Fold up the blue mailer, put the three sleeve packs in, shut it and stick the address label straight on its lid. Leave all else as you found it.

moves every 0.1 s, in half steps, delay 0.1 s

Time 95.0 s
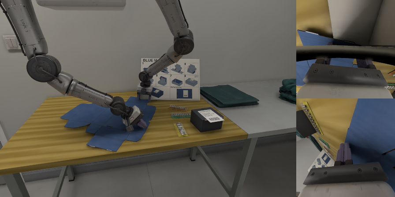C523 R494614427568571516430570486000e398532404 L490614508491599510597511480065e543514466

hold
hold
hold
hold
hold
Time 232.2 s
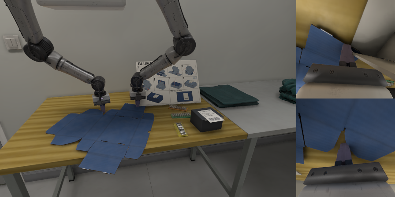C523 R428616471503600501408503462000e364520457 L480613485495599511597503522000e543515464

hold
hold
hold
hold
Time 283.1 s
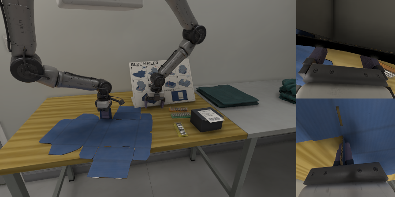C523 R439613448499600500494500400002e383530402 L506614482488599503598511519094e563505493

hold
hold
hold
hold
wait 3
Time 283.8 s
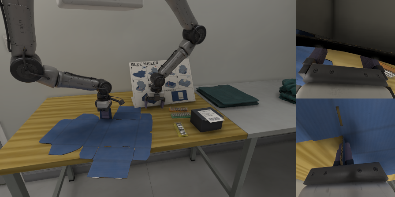C523 R439613448499600500494499400002e383530402 L506614482488599503598511518094e563505493

hold
hold
hold
hold
hold
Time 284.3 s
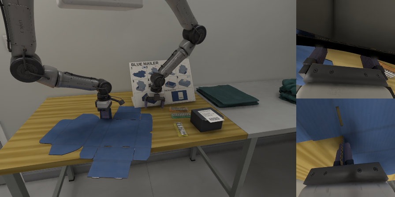C523 R439614448499600500494500400002e383530402 L506614482488599503598511518094e563505493

hold
hold
hold
hold
hold
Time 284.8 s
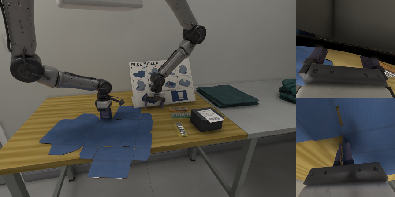C523 R439614448499600500494499400002e383530402 L506614482489599503598511518094e563505493

hold
hold
hold
hold
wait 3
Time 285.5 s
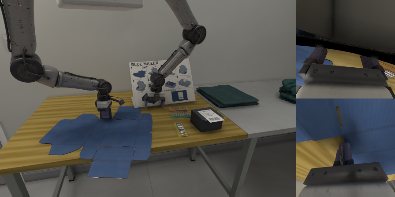C523 R439613448499600499494499400002e383530402 L506614482489599503598511518094e563505493

hold
hold
hold
hold
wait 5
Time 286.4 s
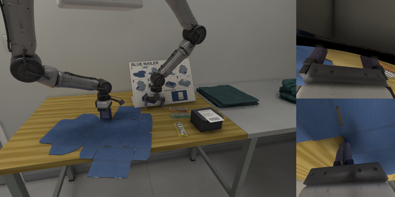C523 R439614448499600500494500400002e383530402 L506614482489599503598511518094e563505493

hold
hold
hold
L501500497
R504506492 L500498489
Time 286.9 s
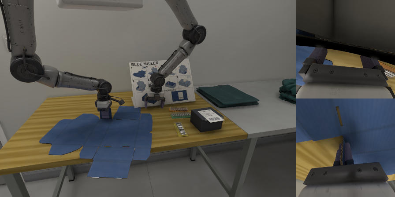C523 R439614448499600500494499400002e383530402 L506614482489599503598511518094e563505493

R506506498498516501500 L498496484
R510506503498518501500 L498496482
R512506509 L498496482
R514506514500516500500 L496494484
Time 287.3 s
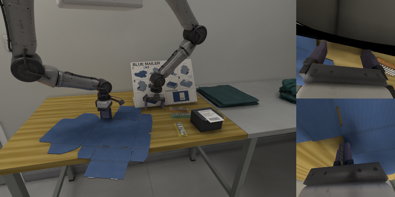C523 R439614448499600499490499400002e383530404 L506614479489599504598510518094e563506491

R514504516502514499500 L493494486501498497500
R511504513502512499500 L490496489502496495500
R509504512500512500500 L486496490504496492500
R509504514500510500500 L485496493503496490500
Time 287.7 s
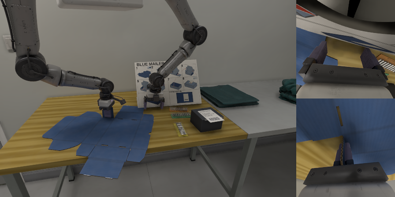C523 R441614452499600499484499401002e384530407 L505613476491599505598508519094e563507490

R511504513500510500500 L486496497503496490500
R509502514502508499500 L486496497504496492500
R509502514502508499500 L483498495504494492500
R509502514501508497500 L484498497503494490500
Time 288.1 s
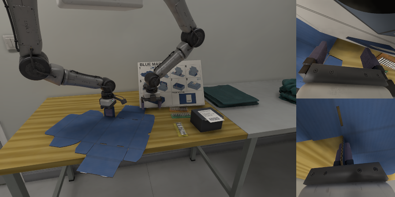C523 R443614454499600499478499402002e386530410 L502612475497600507598501522094e560510490

R510502516 L486496497505496490500
R509502514500506500500 L488496496504496492500
R505502509 L492498496502498495500
hold
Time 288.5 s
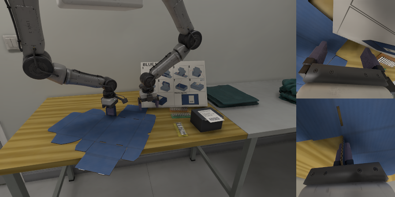C523 R444613457499600500474500403002e388530412 L498611474503599510597494525094e556512489

hold
hold
hold
hold
hold
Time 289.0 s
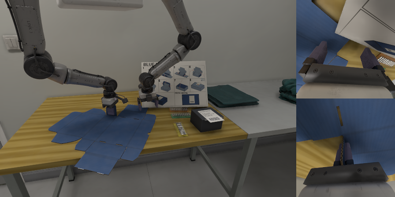C523 R444613458500600500474500404002e388530413 L498611474504599511597493525094e555513489

hold
hold
L502502506
L505504513
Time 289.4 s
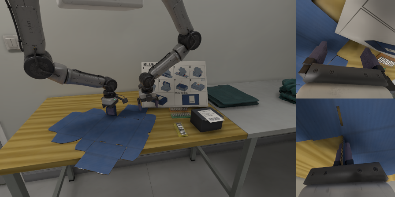C523 R444613458499600500474500404002e388530413 L498611474504599510597493525094e556513489

L506504517
L505504515
L504506518
L505506519
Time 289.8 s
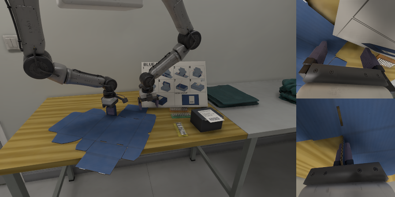C523 R444613458500600500475500403002e388530413 L499611476505599510597493525094e556512490

L502506518500498500500
L500506517
L497506516
L496504518501496502500
